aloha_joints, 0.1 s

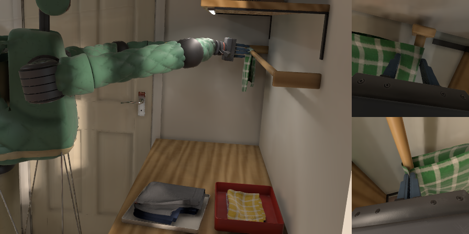R joints 102 -12 -96 60 18 -68 1, 1002 381 1374, 100 5 -8, -8 2 -100, 2. L joints 97 61 -91 78 36 -15 -35, 1070 568 1360, 99 -9 -6, 6 -2 100, 46. Torso joints 752. Base. Camera 251 -1641 1529, 19 95 -23, 98 -18 5
[1.694, 1.060, -1.597, 1.369, 0.631, -0.260, -0.612, 0.41, 1.772, -0.206, -1.671, 1.040, 0.310, -1.184, 0.021, 0.02, 0.752, 0.000, 0.000, 0.000]

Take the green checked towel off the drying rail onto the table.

[1.710, 1.057, -1.617, 1.365, 0.654, -0.261, -0.625, 0.36, 1.772, -0.206, -1.670, 1.039, 0.311, -1.183, 0.020, 0.00, 0.752, 0.000, 0.000, 0.000]
